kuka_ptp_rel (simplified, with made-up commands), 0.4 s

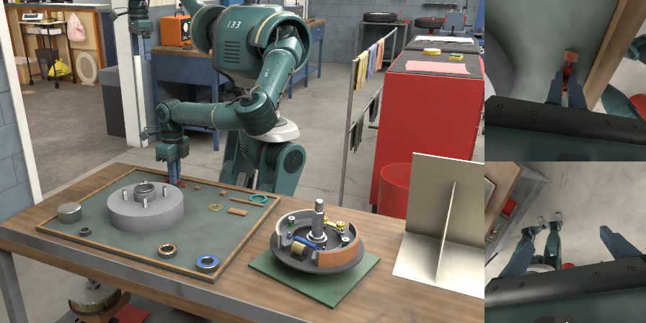R joints -4 123 21 131 -55 80 -135, 302 -286 1188, 0 0 -100, 0 -100 0, 110. L joints 61 41 -87 112 -116 83 17, 375 143 888, 0 0 -100, -82 -57 0, 11. Torso joints 486. Base. Camera 810 1270 1444, -47 -79 -39, -86 51 0

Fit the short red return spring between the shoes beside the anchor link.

R: PTP_REL {A1 0.00, A2 0.10, A3 0.09, A4 0.07, A5 0.08, A6 -0.04, A7 0.10}
L: PTP_REL {A1 3.68, A2 6.80, A3 3.33, A4 7.47, A5 5.33, A6 3.80, A7 -1.32}
L: GRIP(0.0)
